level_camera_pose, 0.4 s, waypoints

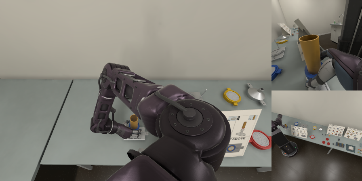R -10 671 264, 48 70 53, 74 0 -68, 68, tips 12 -1 105, 20 79 105, 5 80 105, -8 33 55, -18 32 50. Base. Head -52 53. Camera 1642, 0 80 60, 100 0 0
R497668316548570553574500432068t500500500i500500500m500500500r500500500l500500500 B500500500 E500500

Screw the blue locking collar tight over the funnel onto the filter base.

R497668316548570553574500432053t500506500i500491500m500491500r500500501l500500499
